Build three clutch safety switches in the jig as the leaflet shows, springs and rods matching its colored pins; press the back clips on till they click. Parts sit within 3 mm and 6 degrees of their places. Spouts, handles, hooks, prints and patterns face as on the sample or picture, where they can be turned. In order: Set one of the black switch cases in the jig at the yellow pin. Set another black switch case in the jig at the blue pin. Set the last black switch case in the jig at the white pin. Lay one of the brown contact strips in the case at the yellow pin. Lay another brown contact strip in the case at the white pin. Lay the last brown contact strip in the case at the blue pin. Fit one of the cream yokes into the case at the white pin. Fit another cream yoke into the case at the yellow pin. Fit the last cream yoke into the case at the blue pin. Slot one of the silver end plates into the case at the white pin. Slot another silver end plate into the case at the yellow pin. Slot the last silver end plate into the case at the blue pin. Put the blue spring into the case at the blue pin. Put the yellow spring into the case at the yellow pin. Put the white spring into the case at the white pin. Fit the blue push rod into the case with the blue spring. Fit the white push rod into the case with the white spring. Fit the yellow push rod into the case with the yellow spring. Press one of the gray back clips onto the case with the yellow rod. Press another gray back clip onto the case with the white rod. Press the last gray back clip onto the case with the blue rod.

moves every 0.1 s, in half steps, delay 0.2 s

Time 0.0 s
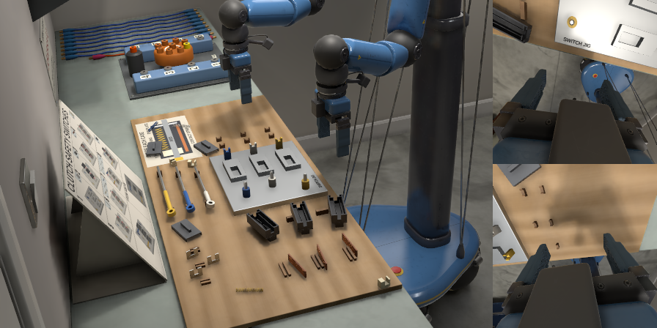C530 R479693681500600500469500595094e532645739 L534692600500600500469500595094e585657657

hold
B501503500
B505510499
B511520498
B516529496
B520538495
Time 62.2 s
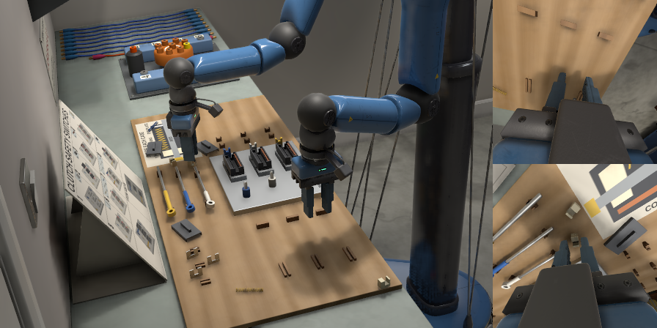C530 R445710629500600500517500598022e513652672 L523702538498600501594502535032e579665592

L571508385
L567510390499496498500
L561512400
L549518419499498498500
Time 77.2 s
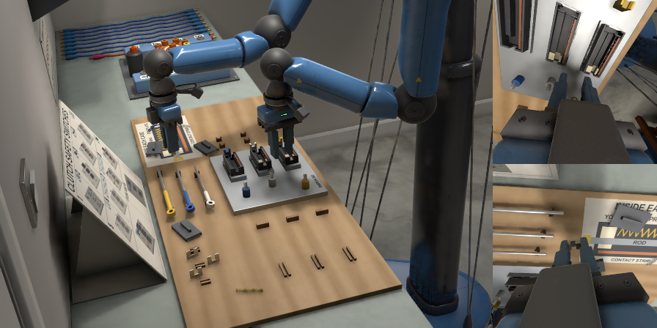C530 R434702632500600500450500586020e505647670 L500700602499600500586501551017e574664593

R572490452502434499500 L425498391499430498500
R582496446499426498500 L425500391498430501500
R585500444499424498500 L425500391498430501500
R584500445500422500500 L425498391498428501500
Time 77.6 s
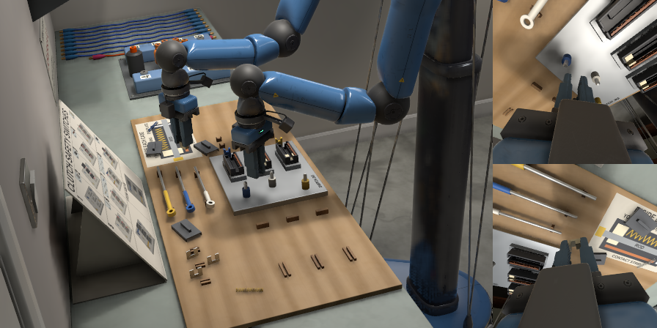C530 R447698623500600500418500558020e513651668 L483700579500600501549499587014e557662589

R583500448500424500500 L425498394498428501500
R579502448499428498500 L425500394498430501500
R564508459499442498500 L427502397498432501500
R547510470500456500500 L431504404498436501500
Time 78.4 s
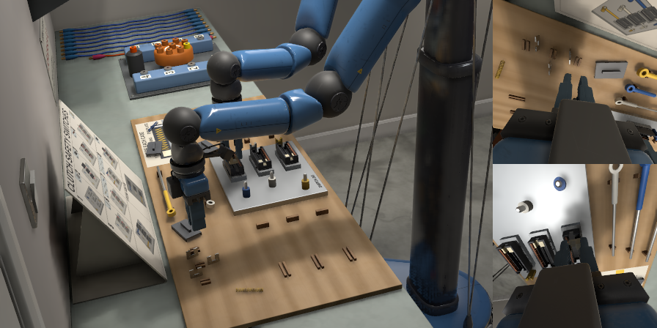C530 R474700605500600500403500474020e526655665 L454702536501600500456500590014e526642568

L497526499
L498516501
R500500500
hold
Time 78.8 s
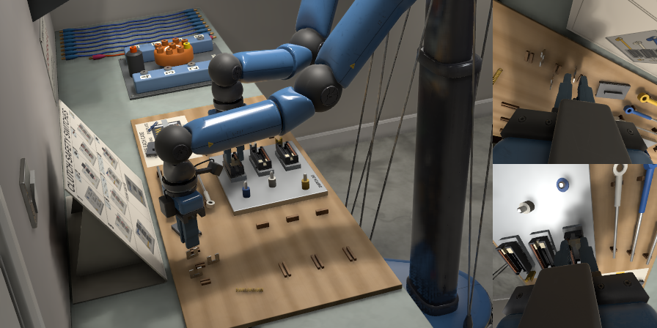C530 R475700605500600500403500474020e526655665 L452709533500600500450500587014e524640567

hold
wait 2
R501502502502498499500
R501504502
R498506501
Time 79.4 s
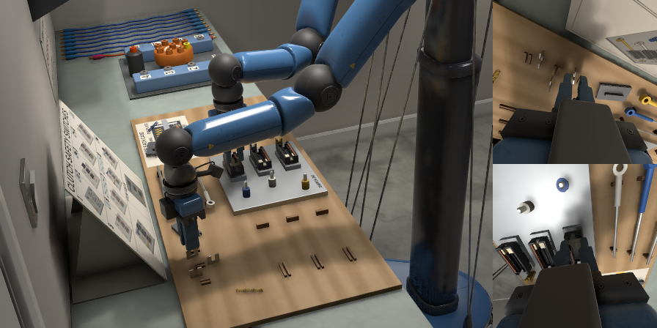C530 R475700605500600500403500474020e526655665 L451709534500600500450500587014e524640567

R500510500
R500510500
R500510500
R500508500
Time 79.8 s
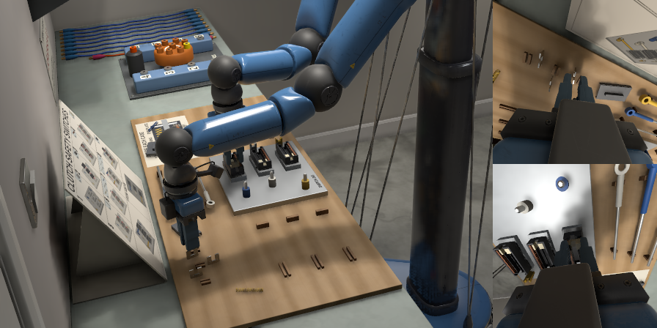C530 R474703605500600501404501473020e526655665 L451709533500600500450500587014e524640567

R500508500
R501506502
R501504502
hold
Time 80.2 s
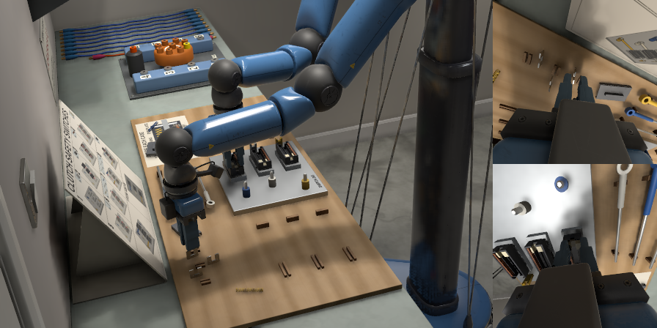C530 R474704606500600501404501473020e526655665 L452709534500600500450500587014e524640567

hold
hold
L502502499
L502506499
L501512502
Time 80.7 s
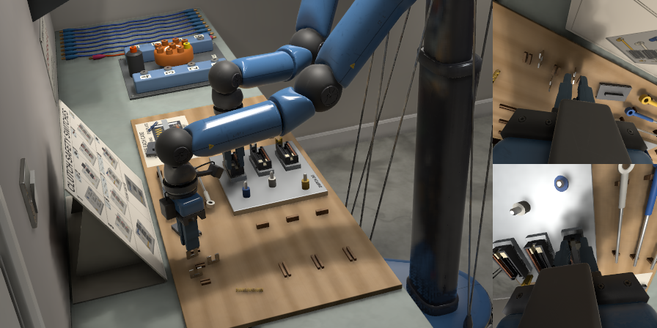C530 R474705606500600501404501473020e526655666 L452709533500600500450500587014e524640567

L501516502
L500514500
R502500499500500500510 L500508500500500500486
R502500499500500500507 L500502500
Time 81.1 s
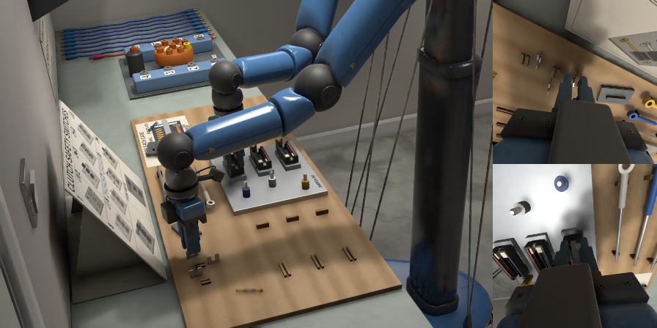C530 R474705606500600501404501473020e526655666 L452712534500600500450500587014e523639566

R500498500
hold
L500500500
hold
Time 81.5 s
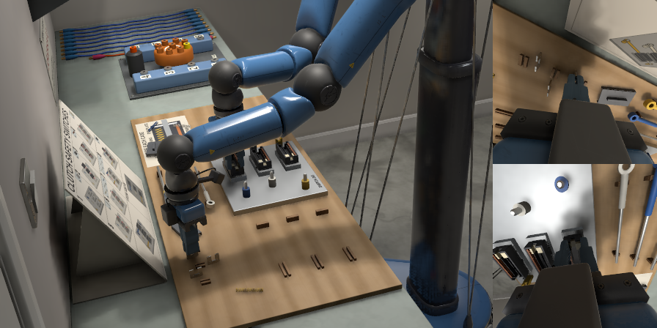C530 R474705605500600501404501473027e526655665 L452713534500600500450500587002e523639566

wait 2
R500498500 L500496500
R500492500 L500490500
R500484504 L501484502
R497480518 L505474513500502500500
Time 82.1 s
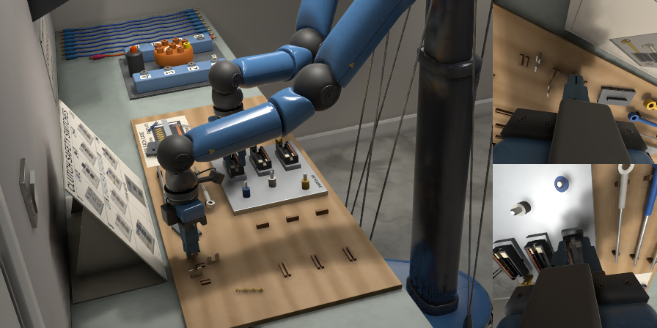C530 R474704605500600501404501473027e526655665 L452712533500600500450500587001e523639566

R489476537 L512464528
R482478564500502500500 L520464553500504500500
R476486589 L530470578500506500500
R474492604500502500500 L539478600500508500500
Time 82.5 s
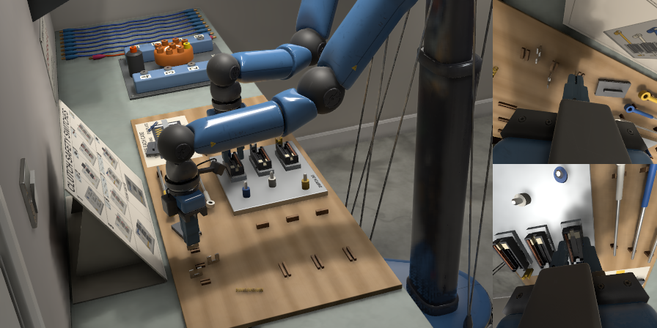C530 R473700611500600501404500473027e526656670 L453706538500600500451500587001e528645571

R471494611 L546484615500510500500
R470496614500502500500 L547488621502510499500
R470498614 L547488621502510499500
R469498612 L547488621502510499500
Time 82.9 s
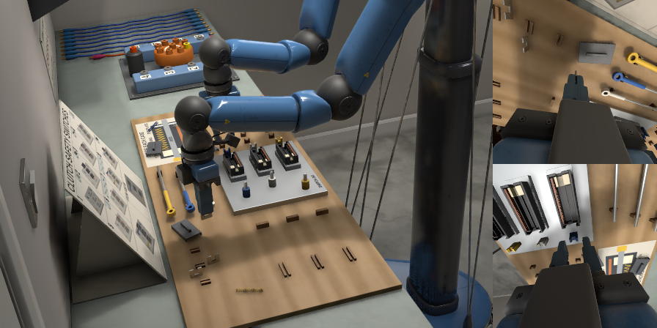C530 R467698634501600500403501475027e529660681 L462701560499600499457500590001e540655583

R468496610501502502500 L546488619502510499500
R470498609 L546488619502510499500
R471500604501502502500 L547488621500510500500
R476504584502502499500 L547488621501510502500
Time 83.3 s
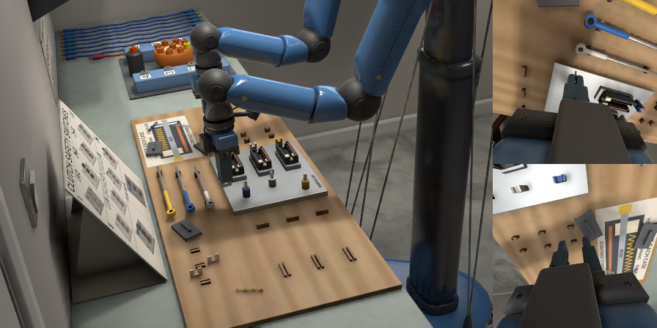C530 R459697662500600499403500476027e531662689 L474698590500600500465500594001e551660592

R483508561502502499500 L546490619502508503500
R490510534 L542494610502508503500
R497508514 L538500594503508501500
R499504503 L528510570502506496500
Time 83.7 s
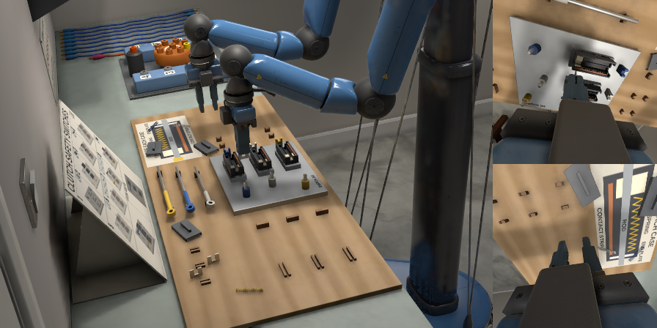C530 R455699676501600499403500478027e530662692 L483696613497600500471500596001e559662598

L517518544499504494500
L506516522500502496500
L500512507
L498508501
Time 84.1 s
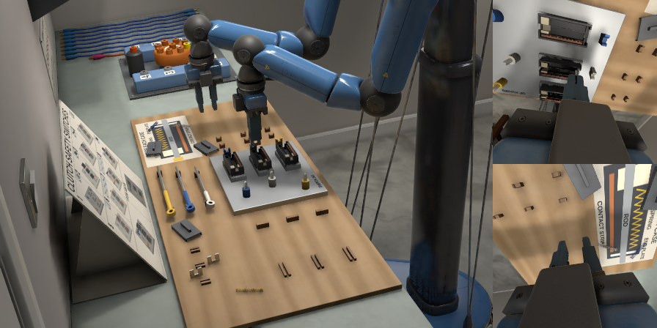C530 R455699677500600500403500478027e530662692 L488698626500600499475501597001e560662600

hold
hold
hold
hold
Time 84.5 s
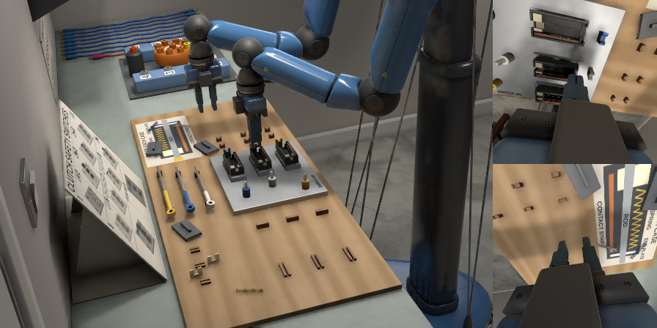C530 R455699677500600500403500478027e530662692 L488700626500600500475500597001e560662600

L500502500
L500504500
R500500500 L500506500
L500508500
L500510500
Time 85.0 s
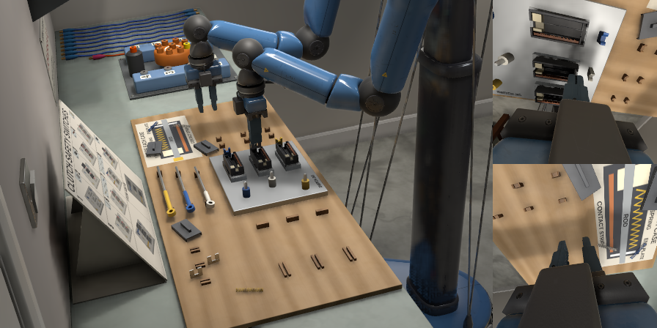C530 R455700677500600500403500478027e530662692 L488701626500600500475500597001e560662600

L500508500
L500508500497500499500
L500508500
L500508500
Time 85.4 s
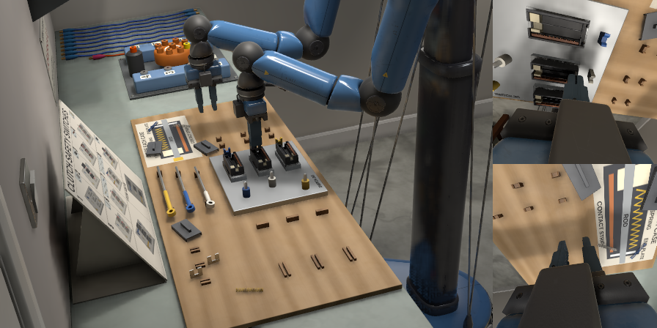C530 R455700677500600500403500478027e530662692 L488703626500600499475501597001e561662600

L500508500
L500506500
hold
hold
